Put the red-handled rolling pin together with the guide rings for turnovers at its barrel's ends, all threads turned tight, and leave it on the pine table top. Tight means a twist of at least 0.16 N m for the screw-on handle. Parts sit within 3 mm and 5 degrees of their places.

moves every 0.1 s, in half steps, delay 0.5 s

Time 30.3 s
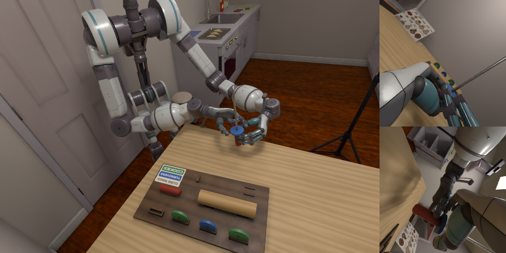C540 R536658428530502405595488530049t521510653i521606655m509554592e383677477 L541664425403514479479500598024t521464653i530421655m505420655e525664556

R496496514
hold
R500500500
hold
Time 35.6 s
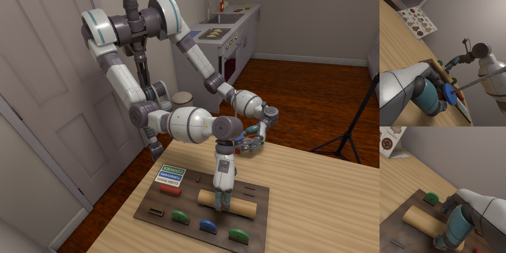C540 R515671352500600500466500406069t521513653i534603655m509603655e431637442 L541675425403511479479500598024t515464653i530422655m508418655e522665553

R502530499 L500504500t508463486
R500524500t500502500i500498500m500498500
R500514500t500505500i500495500m500495500 L500506500
R500508500t500508500i500492500m500492500
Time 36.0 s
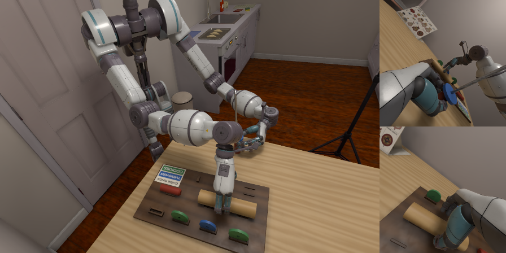C540 R515677352500600500466500406069t521513653i534603655m509603655e431638443 L541675425403511479479500598024t517464653i530422655m508418655e522665553

Rt500510500i500490500m500490500 Lt507463485m499514495
Rt501500500i500498500m500498500 L499506503
Rt501508499i500496499m500496499
Rt502521496i499491498m500491497
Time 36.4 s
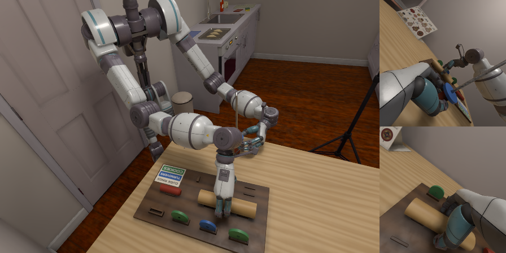C540 R515683352500600500466500406067t521514653i534602655m509602655e431639444 L541675425403511479479501598024t519464653i530421655m508419654e522665553

Rt503534491i499483497m499484495
Rt503534491i498483497m499484495
R502498499t503534491i498481497m499482495
hold
